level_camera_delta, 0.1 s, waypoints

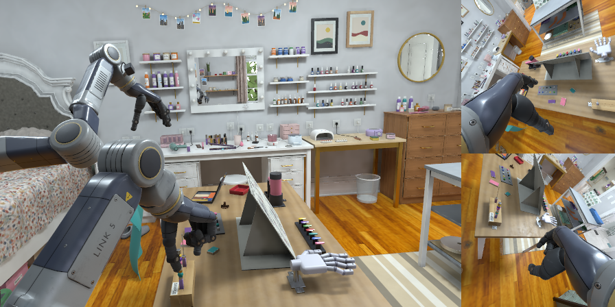R -94 303 517, 0 100 0, 52 0 85, 27, tips 15 18 124, 15 76 125, 7 44 74, -10 40 66, -21 39 60. L -260 109 988, 0 100 0, -78 0 -62, 96, tips 15 12 123, 21 -106 124, 4 -106 125, -13 -107 122, -28 -104 102. Base. Camera 595, -1 21 98, 100 5 0

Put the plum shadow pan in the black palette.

R498500502500500500499t500500500i500499500m500500500r500500500l500500500 L499500501500500500500 B514532485
